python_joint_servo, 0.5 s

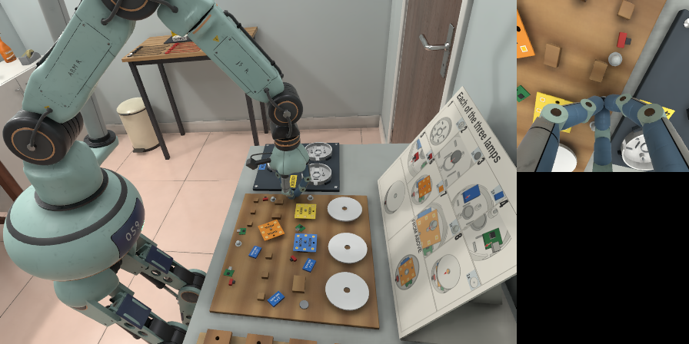R joints -13 36 102 -3 34 -64, 469 114 33, -1 0 -100, 18 98 0, 3, tips 0 -8 147, 9 5 147, -9 4 147. Torso joints 264. Base. Camera 582 -529 617, -23 76 -61, 97 18 -14
arm.servo_j([-0.225, 0.627, 1.782, -0.056, 0.594, -1.122])
arm.gripper.move(0.003)
arm.move_thumb(0.000, -0.008, 0.147)
arm.move_index(0.009, 0.005, 0.147)
arm.move_middle(-0.009, 0.004, 0.147)
torso.move(0.264)
base.move(0.000, 0.000, 0.000)

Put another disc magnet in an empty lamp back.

arm.servo_j([-0.273, 0.584, 1.723, -0.060, 0.700, -1.101])
arm.gripper.move(0.000)
arm.move_thumb(0.000, 0.000, 0.143)
arm.move_index(-0.003, -0.001, 0.140)
arm.move_middle(0.003, -0.002, 0.141)
